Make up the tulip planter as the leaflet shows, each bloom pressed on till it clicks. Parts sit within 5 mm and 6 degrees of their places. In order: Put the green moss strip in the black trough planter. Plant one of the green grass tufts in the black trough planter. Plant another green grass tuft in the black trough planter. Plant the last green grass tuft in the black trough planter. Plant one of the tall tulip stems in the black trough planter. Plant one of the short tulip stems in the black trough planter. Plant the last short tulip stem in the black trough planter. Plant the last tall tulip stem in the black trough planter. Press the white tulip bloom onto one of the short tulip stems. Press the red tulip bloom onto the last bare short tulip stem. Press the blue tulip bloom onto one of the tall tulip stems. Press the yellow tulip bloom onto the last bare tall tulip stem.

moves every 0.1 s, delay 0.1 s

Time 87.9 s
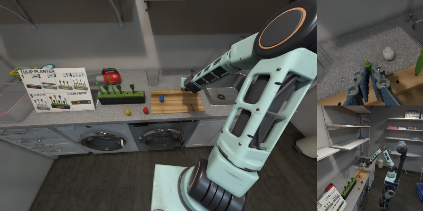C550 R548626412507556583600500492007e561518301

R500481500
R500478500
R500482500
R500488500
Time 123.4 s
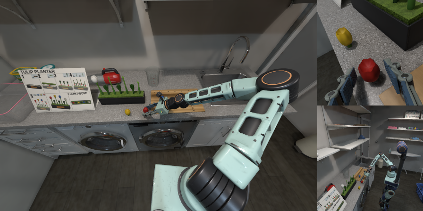C550 R479654366425561525532500595058e594559314

R500499500500499500469
hold
R500500500500500500500
hold
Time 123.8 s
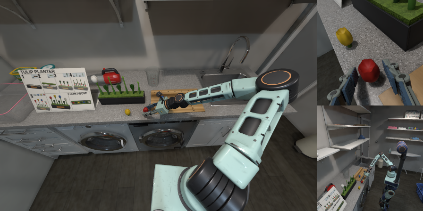C550 R479654366425561525531500595041e594559314

hold
hold
R500498500
R500490500500500500491
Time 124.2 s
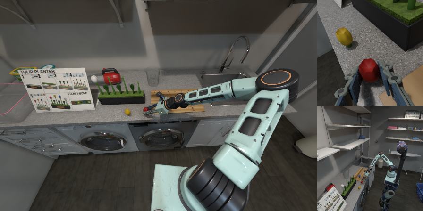C550 R479653366425561525531500595035e594558314

R500482500
R500481500
R500483500
R500490500
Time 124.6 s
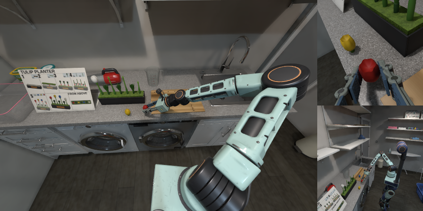C550 R479645366425562525531500595034e593552311

hold
hold
hold
hold
